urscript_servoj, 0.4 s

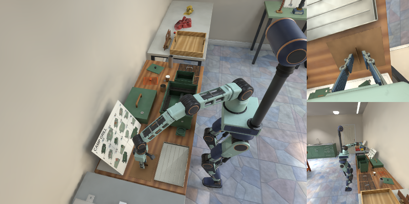R joints -37 79 2 44 -3 58 40, 565 406 31, 0 -1 -100, 2 100 -1, 34. Torso joints 398. Base. Camera 301 971 1304, 19 -65 -74, -97 -23 -5
servoj([-0.6414, 1.3731, 0.0324, 0.7622, -0.0511, 1.0142, 0.6954])
rq_move(192)
set_torso([0.398])
set_base([0.000, 0.000, 0.0000])

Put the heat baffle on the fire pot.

servoj([-0.6417, 1.3811, 0.0320, 0.7592, -0.0513, 1.0072, 0.6949])
rq_move(255)
